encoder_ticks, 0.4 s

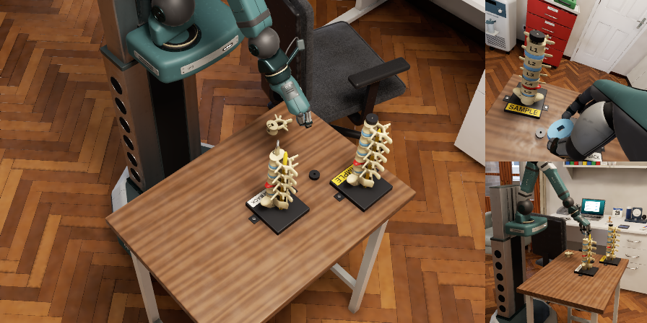R joints -7 10 138 -2 32, 483 81 975, -1 32 -95, 94 -32 -11, 21, tips 16 21 124, 15 71 125, 7 44 67. Torso joints 649. Base. Camera 1212 -778 2183, -47 42 -78, 66 75 0
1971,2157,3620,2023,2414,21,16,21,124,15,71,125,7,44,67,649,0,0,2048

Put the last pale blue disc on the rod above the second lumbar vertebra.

2026,1967,3626,2185,2288,6,16,28,123,16,64,124,7,44,65,649,0,0,2048
